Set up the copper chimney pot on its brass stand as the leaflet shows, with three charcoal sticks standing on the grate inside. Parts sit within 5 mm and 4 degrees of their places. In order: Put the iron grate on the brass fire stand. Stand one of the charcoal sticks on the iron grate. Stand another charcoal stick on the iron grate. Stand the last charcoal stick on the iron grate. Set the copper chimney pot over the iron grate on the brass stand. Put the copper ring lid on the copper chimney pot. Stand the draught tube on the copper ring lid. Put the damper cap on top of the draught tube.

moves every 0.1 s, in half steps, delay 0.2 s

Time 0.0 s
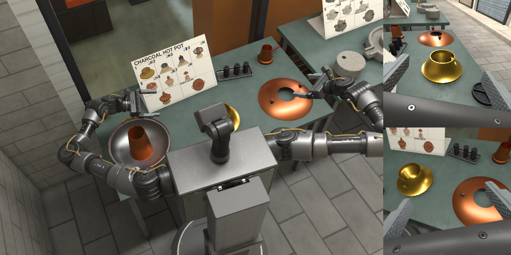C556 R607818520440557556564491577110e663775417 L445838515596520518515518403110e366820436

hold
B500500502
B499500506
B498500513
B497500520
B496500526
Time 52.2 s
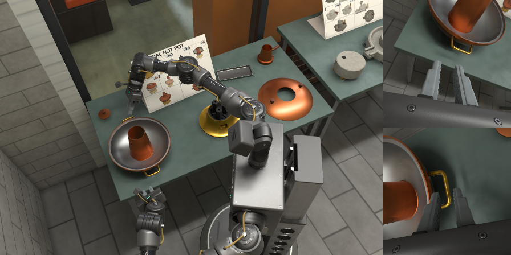C556 R402880532468582452459534585020e481814543 L437862418472565571582479552020e446826311

L511518529499466477500
R500500500 L514518529502466477500
L512516530502464477500e478460573
L512516530503464479500e484448575
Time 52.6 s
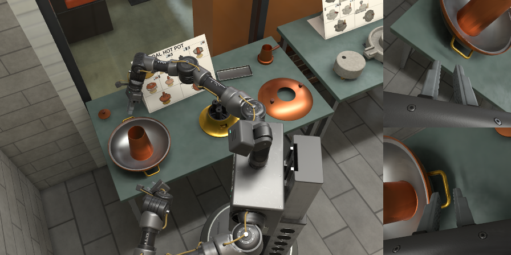C556 R402880532468582452460534585020e482814543 L440866424467570563564467570020e440821325

L508516528503464479500e486454571
L508518528506464480500e491458568
L508520528509464480500e494464565
L506516527511466481500e494476558
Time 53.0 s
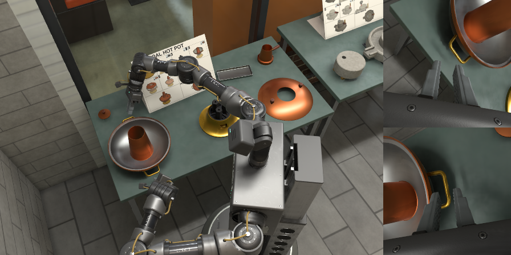C556 R402880532468582452460534585020e481814543 L442869430463574556539458582020e438813339

L506520527511464481500e502484556
L503518527511464481500e502474558
L504516528513464482500e503478560
L502522525512466485500
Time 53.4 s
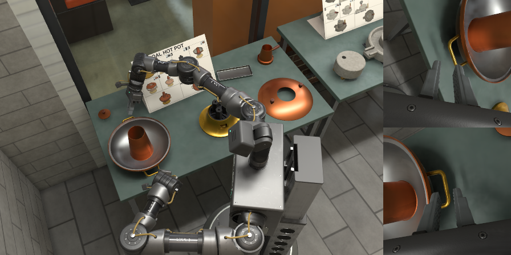C556 R402880532468582452460534585020e481814543 L443873436460575552512448585020e438807351

L499518524513466487500e506496551
L495522522515464486500e507484552
L493520523516464488500e508492547
L494518516513472491500e504506536
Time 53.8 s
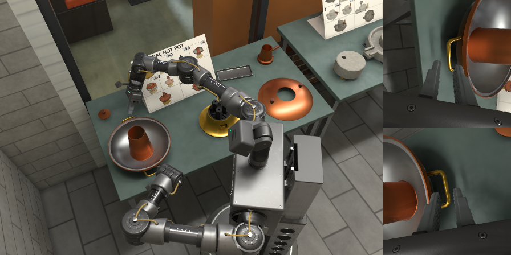C556 R402880532468582452460534585020e481814543 L443877441456575548485441579020e439806362

L493514512510480494500
L496508505505488497500
L498502501
hold
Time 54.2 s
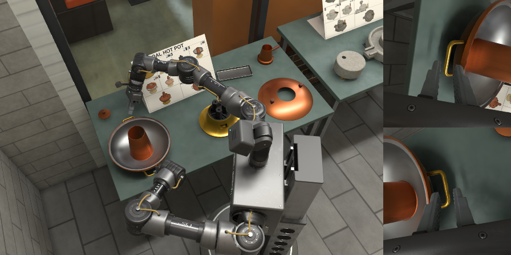C556 R402880532468582452460534585020e481814543 L442881444452574546468436570020e440807367

hold
hold
R496514490 L491514508
R491530482 L483526518
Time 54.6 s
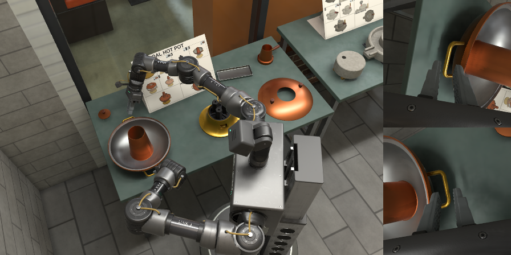C556 R402880532468582452460534585020e481814543 L442881444451574546467436569020e440807367

R488540477 L479534523
R486536478 L478532521
R489530483 L484526515
R492520488 L489518512
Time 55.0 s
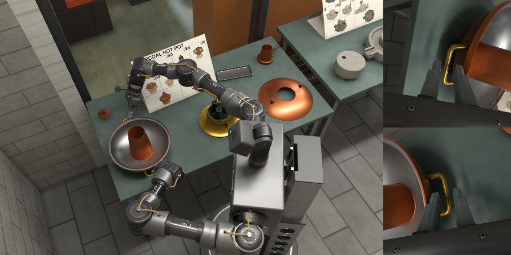C556 R399887529469582452460534585020e480818541 L438887448451574545467436569020e440813367

R496514493 L493510507
R497508495 L496506505
hold
hold
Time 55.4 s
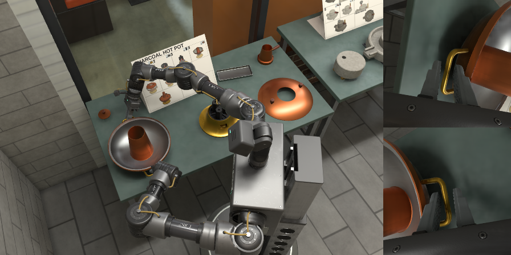C556 R398890527468582452460534585020e478820539 L436889450451574545467436569020e440816367

hold
R502500499500500500480 L500500500500500500480
hold
hold
R500498500
